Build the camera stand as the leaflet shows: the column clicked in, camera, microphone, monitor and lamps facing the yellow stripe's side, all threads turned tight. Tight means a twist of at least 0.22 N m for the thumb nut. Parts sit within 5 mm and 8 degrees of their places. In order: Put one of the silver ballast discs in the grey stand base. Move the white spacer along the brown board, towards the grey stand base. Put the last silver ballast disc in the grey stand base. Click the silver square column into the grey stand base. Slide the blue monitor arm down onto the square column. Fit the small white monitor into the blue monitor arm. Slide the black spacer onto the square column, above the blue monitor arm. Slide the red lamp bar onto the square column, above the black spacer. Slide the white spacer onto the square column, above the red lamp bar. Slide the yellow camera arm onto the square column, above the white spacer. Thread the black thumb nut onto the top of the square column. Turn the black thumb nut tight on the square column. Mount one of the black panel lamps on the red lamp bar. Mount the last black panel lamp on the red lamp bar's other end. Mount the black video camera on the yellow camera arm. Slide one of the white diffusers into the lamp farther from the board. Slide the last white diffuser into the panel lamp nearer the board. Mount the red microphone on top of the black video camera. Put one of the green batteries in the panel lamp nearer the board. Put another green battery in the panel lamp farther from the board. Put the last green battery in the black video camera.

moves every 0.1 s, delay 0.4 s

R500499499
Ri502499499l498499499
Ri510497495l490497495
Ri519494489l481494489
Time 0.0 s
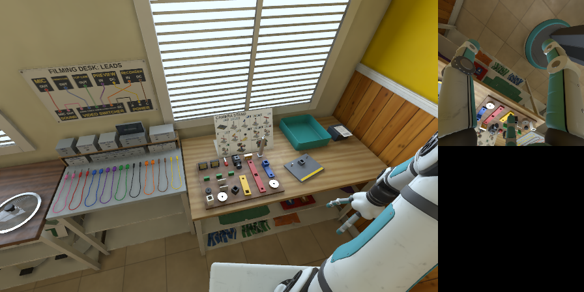C546 R629685330500600500400500504158t500410647i585472647m553573647r447573647l415472647e579545285

Ri518494489l482494489
Ri516495489l484495489
Ri512496491l488496491
Ri507498494l493498494
Ri504499496l496499496
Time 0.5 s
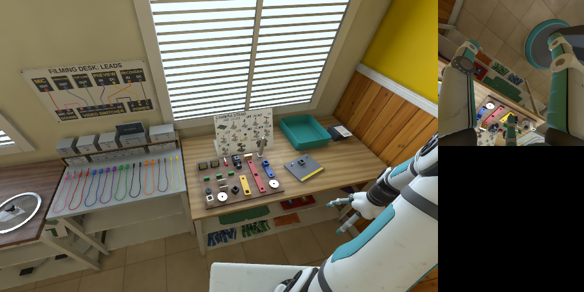C546 R630685330500600500400500504158t500410647i598468640m553573647r447573647l402468640e579545285

hold
B502499501
B508497504
B516493509
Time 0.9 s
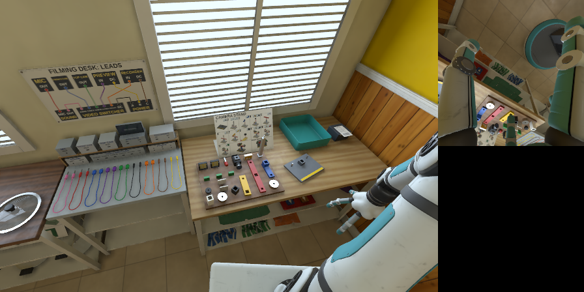C546 R629685330500600500400500504158t500410647i611464631m553573647r447573647l389464631e579545285

B524490513
B532487517
B538485520
B543483523
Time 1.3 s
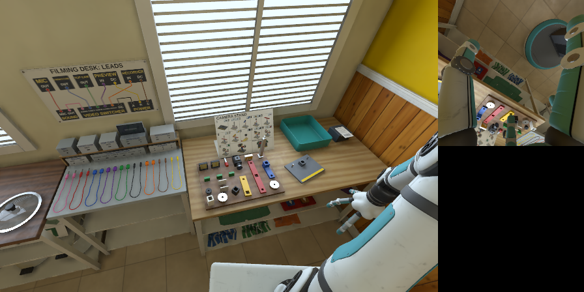C545 R630684330500600500400500504158t500410647i612464629m553573647r447573647l388464629e579545286

B546482525
B549481527
B551480528
B551480528
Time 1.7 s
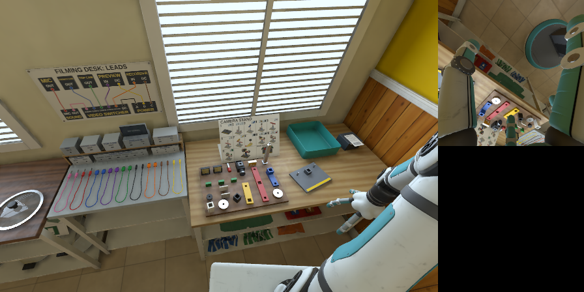C546 R630685330500600500400500504158t500410647i613464629m553573647r447573647l388464629e579545283

B550480527
B547481525
B543483523
B538485521
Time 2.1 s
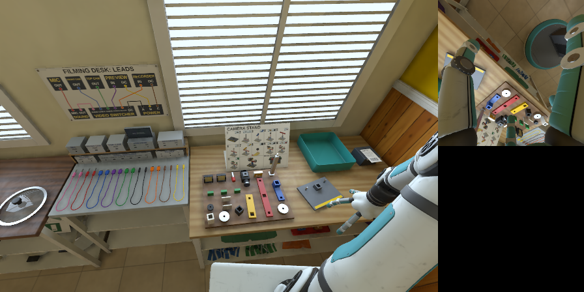C546 R629685330500600500400500504158t500410647i613464629m553573647r447573647l387464629e578545282

B533487518
B526490514
B518493510
R498499498 B509496505
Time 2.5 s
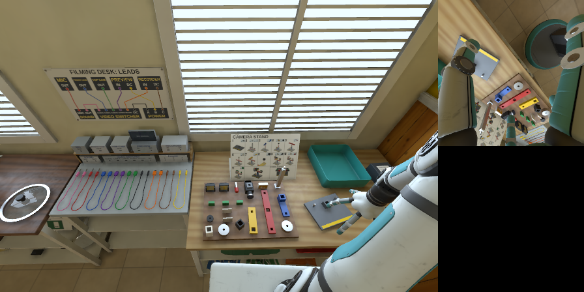C546 R629685329500600500400500504158t500410647i613464629m553573647r447573647l387464629e578545283

hold
hold
hold
hold
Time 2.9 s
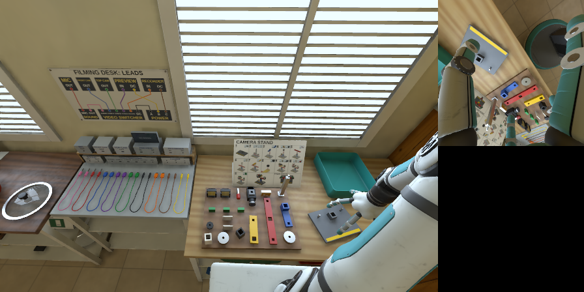C546 R629685329500600500400500504158t500410647i613464629m553573647r447573647l387464629e579545284

hold
hold
hold
hold
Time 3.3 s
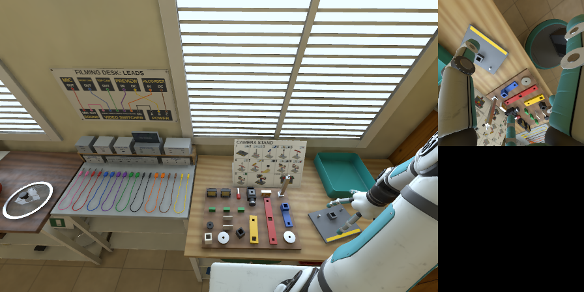C546 R629685330500600500400500504158t500410647i613464629m553573647r447573647l387464629e579545286

R499503499e500504500
R499510499e500511500
R500518499e500518500
R500523499e502522501
R500525499e503523502
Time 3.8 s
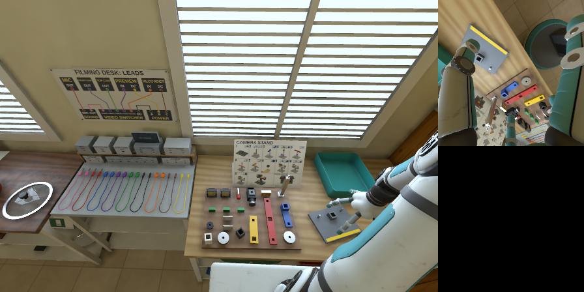C546 R629685330500600500400500504158t500410647i613464629m553573647r447573647l387464629e579545285

R500522500e501521501
R500519500e500520500
R499518499e499519500
R499519499e500519500
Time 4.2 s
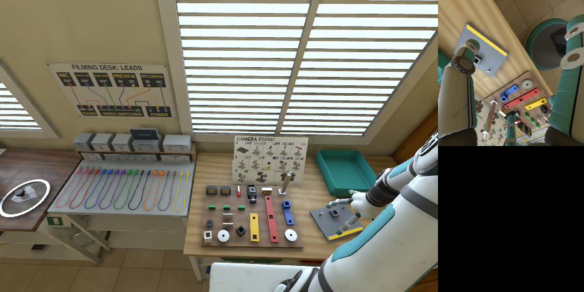C546 R629686330500600500400500504158t500410647i613464629m553573647r447573647l387464629e580545286

R500518499e500519500
R500515499e498518498
R500508499e496514496
R499502499
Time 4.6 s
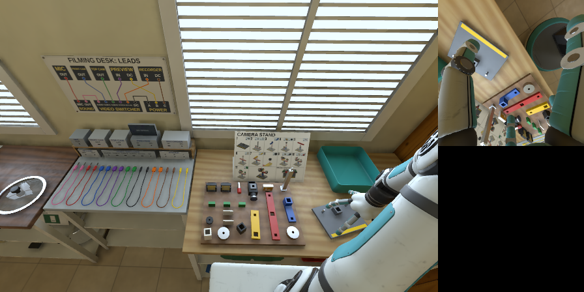C546 R629687330500600500400500504158t500410647i613464629m553573647r447573647l387464629e580545286

hold
hold
hold
hold
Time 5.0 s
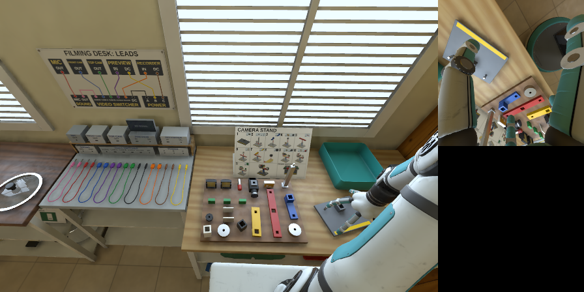C546 R629685330500600500400500504158t500410647i613464629m553573647r447573647l387464629e579545285

R489504500500504500500t500504500m498497500r502497500
R477508502500510500500t500507500m496494500r504494500
R464513504500515500500t500510500m494492500r506492500
R453518505500519500500t500510500m494492500r506492500
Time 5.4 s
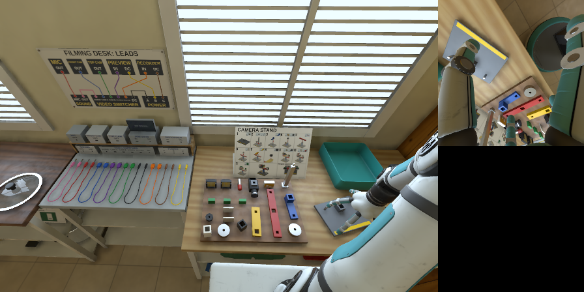C546 R629685330500600500400500504158t500410647i613464629m553573647r447573647l387464629e579545285

R445522505500522500500t500509500m494492500r506492500
R442523505500523500500t500507500m494492500r506492500
R446523505501521500500t500505500m494491500r506491500
R454523504501517500500t500505500m494491500r506491500
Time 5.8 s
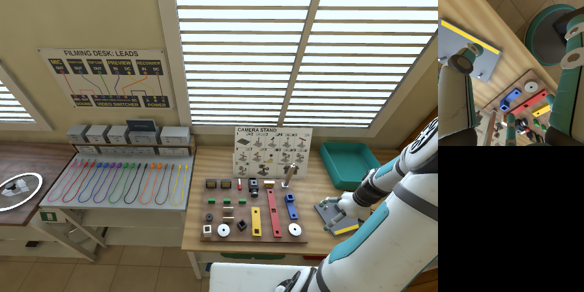C546 R617689331500600500402500521146t500419647i613464629m548566647r452566647l387464629e576545287

R469521502500511501500t500506500m494491500r506491500
R484518501500506501500t500507500m493491500r507491500
R495510501t500508500m493491500r507491500
R499503499t500508500m493491500r507491500
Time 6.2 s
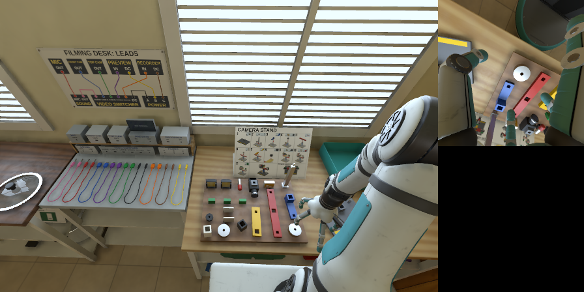C546 R594700334501600500414501551124t500428647i613464629m540556647r460556647l387464629e570545294

Rt500508500m493491500r507491500
R500499499t500508500m493491500r507491500
Rt500508500m497496500r503496500
Rt500509500m497495500r503495500
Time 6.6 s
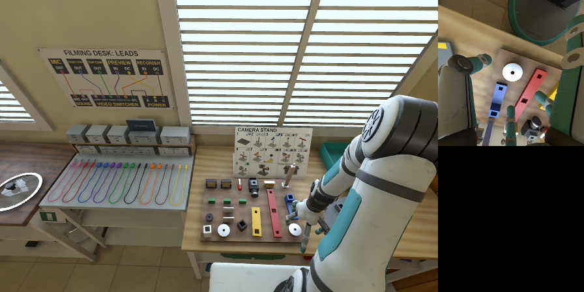C546 R587706334500600499419501558101t500437647i613464629m533545647r467545647l387464629e569549301

Rt500510500
Rt500504499m499498499r501498499
Rt500505499i500500501m496495499r504495499l500500501
Rt500502500m499500500r501500500
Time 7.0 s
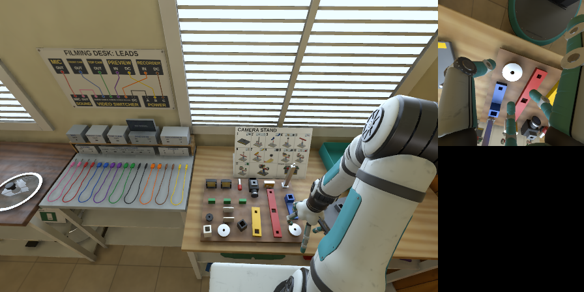C546 R587706334500600499419500558081t500445647i613464629m527537647r473537647l387464629e569549301

Rt500504500
Rt500504499m499499499r501499499
R500502499t500503500m501501500r499501500
R499508499501499500500
